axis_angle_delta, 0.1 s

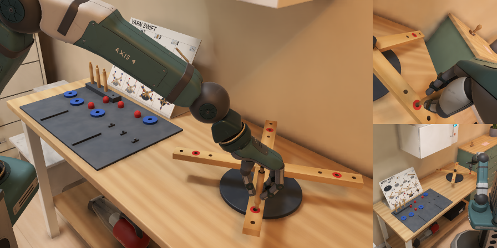R 71 -624 144, 0 0 -100, -1 -100 0, 6, tips 15 34 124, 24 56 125, 6 56 125. Base. Camera -559 -531 655, 87 9 -49, 11 -99 1

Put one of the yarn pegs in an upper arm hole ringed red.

position: 0.0 0.1 -0.2; rotation: 0.10 -0.76 -0.65 0.4; gripper: 0.0; thumb: 0.0 0.5 -0.1; index: -0.1 -0.3 -0.1; middle: 0.0 -0.4 -0.2
base: 0.0 0.0 0.0
